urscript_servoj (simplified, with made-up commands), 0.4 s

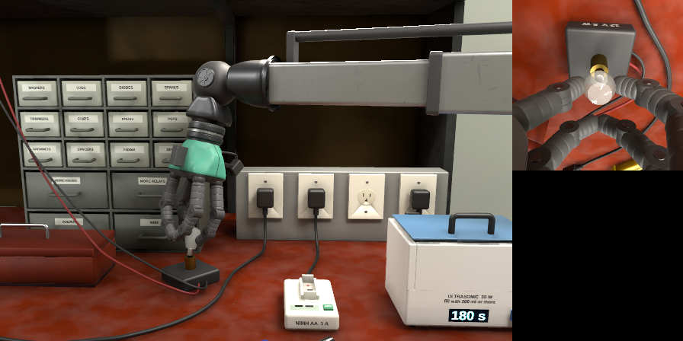R joints 66 206 206 16 -84 -160, 481 -811 82, 30 2 -95, -5 100 1, 19, tips 19 -16 146, 18 20 146, -18 5 145, -18 -5 145. Torso joints 786. Camera 888 -193 316, -66 -73 -18, -74 67 0
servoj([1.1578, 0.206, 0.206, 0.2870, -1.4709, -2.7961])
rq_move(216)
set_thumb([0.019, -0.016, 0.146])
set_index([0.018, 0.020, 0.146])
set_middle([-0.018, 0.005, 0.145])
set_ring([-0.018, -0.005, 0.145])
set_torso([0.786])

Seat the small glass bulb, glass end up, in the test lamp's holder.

servoj([1.1465, 0.208, 0.208, 0.2424, -1.4850, -2.7807])
rq_move(245)
set_thumb([0.019, 0.001, 0.140])
set_index([0.018, -0.005, 0.136])
set_middle([-0.018, -0.014, 0.134])
set_ring([-0.018, 0.014, 0.135])
